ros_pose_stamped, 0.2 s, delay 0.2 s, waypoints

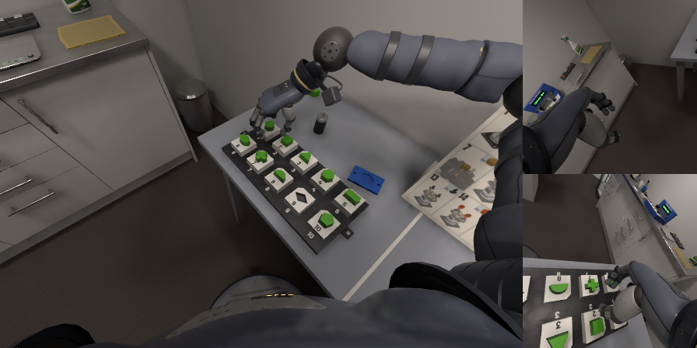R 496 -100 112, 0 0 -100, 11 99 0, 39, tips 15 20 124, 24 74 125, 6 74 125, -10 40 66, -21 39 60. L 340 460 307, 0 0 -100, -100 0 0, 37, tips 15 -21 124, 24 -73 126, 6 -73 126, -10 -41 66, -21 -39 60. Base. Camera 120 -10 506, 54 -8 -84, -15 -99 0
right_pose: {position: {x: 0.4963, y: -0.0996, z: 0.1120}, orientation: {x: -0.053, y: -0.999, z: 0.000, w: 0.001}}
right_gripper: {position: 0.0392}
right_thumb: {thumb_x: 0.0151, thumb_y: 0.0200, thumb_z: 0.1239}
right_index: {index_x: 0.0240, index_y: 0.0741, index_z: 0.1249}
right_middle: {middle_x: 0.0061, middle_y: 0.0744, middle_z: 0.1254}
right_ring: {ring_x: -0.0098, ring_y: 0.0401, ring_z: 0.0659}
right_little: {little_x: -0.0214, little_y: 0.0386, little_z: 0.0599}
left_pose: {position: {x: 0.3397, y: 0.4597, z: 0.3073}, orientation: {x: -0.707, y: 0.708, z: -0.001, w: 0.000}}
left_gripper: {position: 0.0372}
left_thumb: {thumb_x: 0.0145, thumb_y: -0.0209, thumb_z: 0.1241}
left_index: {index_x: 0.0238, index_y: -0.0732, index_z: 0.1259}
left_middle: {middle_x: 0.0056, middle_y: -0.0729, middle_z: 0.1256}
left_ring: {ring_x: -0.0100, ring_y: -0.0407, ring_z: 0.0662}
left_little: {little_x: -0.0212, little_y: -0.0390, little_z: 0.0596}
base: {forward: 0.0000, left: 0.0000, turn_left: 0.000}

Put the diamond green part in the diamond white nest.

right_pose: {position: {x: 0.5017, y: -0.1044, z: 0.1119}, orientation: {x: -0.049, y: -0.999, z: 0.000, w: 0.002}}
right_gripper: {position: 0.0387}
right_thumb: {thumb_x: 0.0151, thumb_y: 0.0210, thumb_z: 0.1239}
right_index: {index_x: 0.0240, index_y: 0.0749, index_z: 0.1249}
right_middle: {middle_x: 0.0061, middle_y: 0.0733, middle_z: 0.1254}
right_ring: {ring_x: -0.0099, ring_y: 0.0408, ring_z: 0.0652}
right_little: {little_x: -0.0211, little_y: 0.0386, little_z: 0.0600}
left_pose: {position: {x: 0.3393, y: 0.4601, z: 0.3072}, orientation: {x: -0.707, y: 0.707, z: -0.001, w: 0.000}}
left_gripper: {position: 0.0373}
left_thumb: {thumb_x: 0.0147, thumb_y: -0.0201, thumb_z: 0.1241}
left_little: {little_x: -0.0210, little_y: -0.0389, little_z: 0.0597}
base: {forward: 0.0001, left: 0.0000, turn_left: 0.000}
